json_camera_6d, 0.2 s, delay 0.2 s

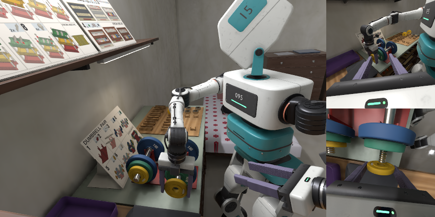R 50 330 753, 0 91 42, 97 9 -21, 93. L 242 186 547, -56 4 83, 78 -32 54, 64. Base. Camera 695, -10 -91 -40
{"right": {"position": [0.050, 0.330, 0.753], "rotation": [0.226, -0.408, 0.884, 0.974, 0.092, -0.207], "gripper": 0.093}, "left": {"position": [0.242, 0.186, 0.547], "rotation": [-0.285, -0.946, -0.152, 0.779, -0.321, 0.539], "gripper": 0.064}, "base": [0.000, 0.000, 0.000]}

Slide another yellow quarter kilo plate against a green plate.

{"right": {"position": [0.054, 0.319, 0.765], "rotation": [0.226, -0.412, 0.883, 0.974, 0.091, -0.207], "gripper": 0.079}, "left": {"position": [0.242, 0.186, 0.547], "rotation": [-0.285, -0.946, -0.151, 0.779, -0.321, 0.539], "gripper": 0.064}, "base": [0.000, 0.000, 0.000]}
